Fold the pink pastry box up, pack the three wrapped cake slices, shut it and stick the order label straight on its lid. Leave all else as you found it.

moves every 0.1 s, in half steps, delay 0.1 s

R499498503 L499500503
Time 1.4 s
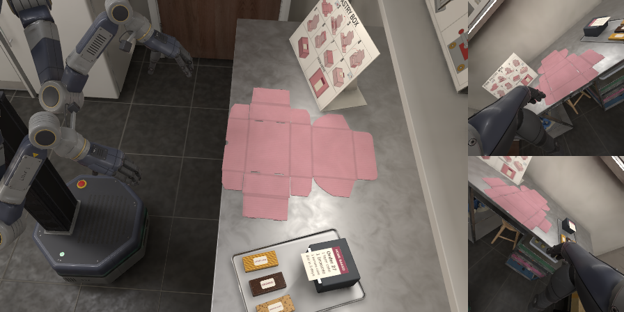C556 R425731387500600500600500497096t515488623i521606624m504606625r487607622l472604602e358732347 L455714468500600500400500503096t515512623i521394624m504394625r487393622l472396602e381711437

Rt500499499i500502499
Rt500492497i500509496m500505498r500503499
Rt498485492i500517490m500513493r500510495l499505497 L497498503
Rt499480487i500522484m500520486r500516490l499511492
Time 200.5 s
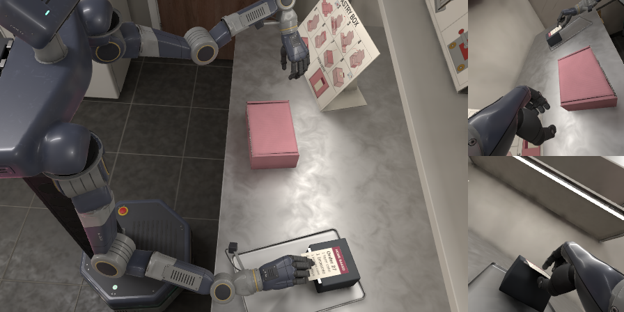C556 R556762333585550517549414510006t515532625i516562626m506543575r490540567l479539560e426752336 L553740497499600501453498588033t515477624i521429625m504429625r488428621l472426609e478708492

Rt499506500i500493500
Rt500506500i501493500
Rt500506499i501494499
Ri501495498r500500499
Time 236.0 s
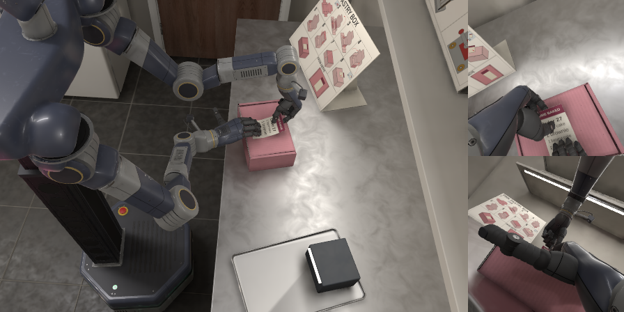C556 R519767451568567529564426521055t623511538i521581625m504582625r488581621l473583609e467724357 L544755454454585475420448472010t515470625i515435626m507456573r490460565l479461559e470715459

Ri499496500 L503500501
Rm499486498 L506500500
Ri499496499 L509498501
L509498501
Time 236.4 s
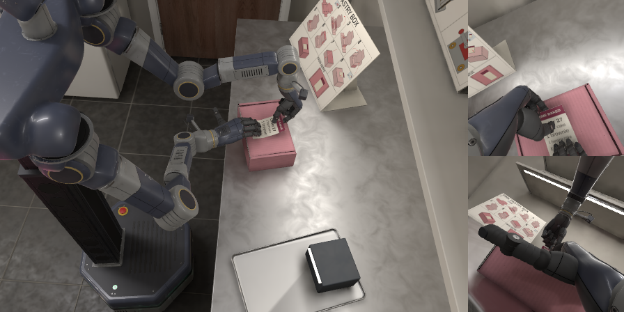C556 R519767451568568529564426521055t623511538i521580626m504582625r488581621l473583609e467724357 L545755454453585475420448472009t515470625i515437626m507456574r490460566l479461559e471714459

Ri500497499m499487499 L509500501
Ri501498500 L508500499
Ri502499500 L508498499
Ri502499501m500486498 L509498501
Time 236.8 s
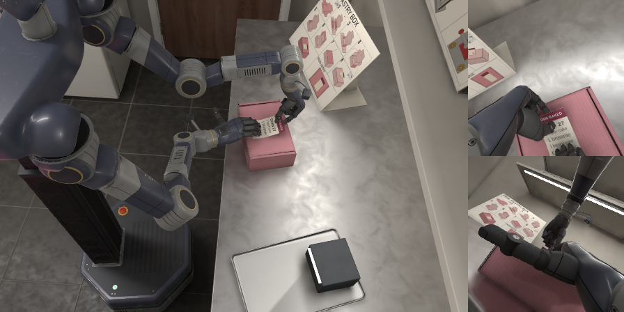C556 R519767451568568529564426521054t623511538i520579625m503582625r488581621l473583609e467724357 L547755454453585475420448472009t515470625i515437626m507456574r490460566l479461559e473712459

Ri502500501 L509500501
Ri501500501m501485497 L508500499
Ri499500501m501484496 L508500499
Ri497500500m501484496 L507500502
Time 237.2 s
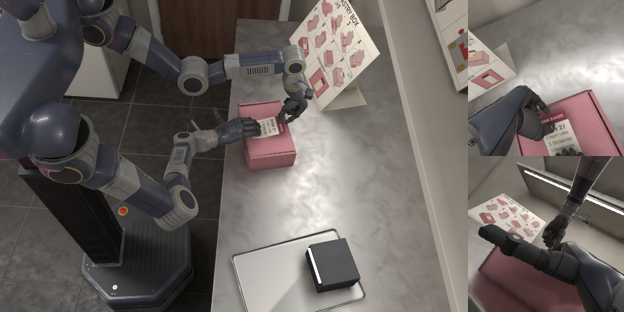C556 R519767451568567529564426521055t623511538i523580626m504583626r488581621l473583609e467724357 L549755455453585475420448472009t515470625i515437626m507456574r490460566l479461559e474710460

Ri496499499 L504498501
Ri496499498
Rm499485497
Ri500499499
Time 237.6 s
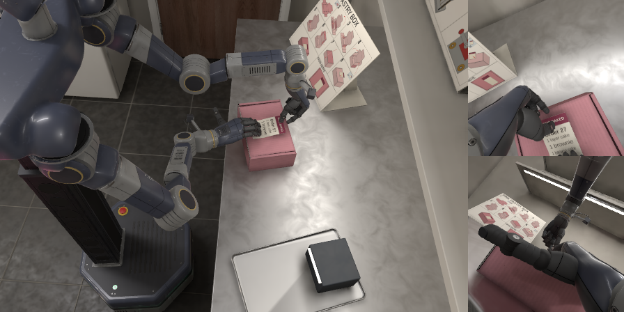C556 R519767451568567529564426521055t623511538i519581625m505582625r488581621l473583609e467724357 L550755455454585475420448472009t515470625i515437626m507456574r490460566l479461559e475708460

Ri503499500m498485497 L503500501
Ri506498501m499486498 L523502505504502492500
Ri506498501m499486498 L543504509508502485500
Ri505498502 L552506511507504481500
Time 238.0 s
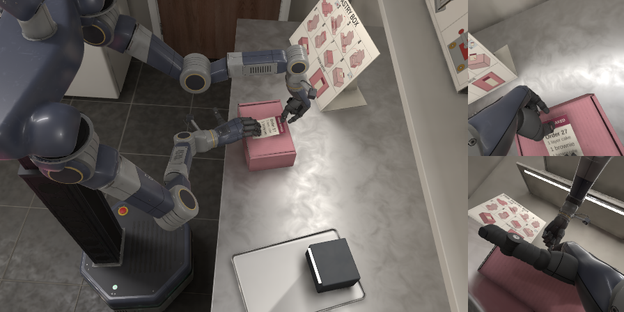C556 R519767451568568529564426521055t623511538i521580625m503582625r488581621l473583609e467724357 L552755455455586476418450472009t515470625i515437626m507456574r490460566l479461559e476707460

Rm500486498 L547514510507504481500
Ri498499501 L527532506507502483500
Ri494499500m501486498 L507548502506500486500
Ri494499499 L496546499503500491500
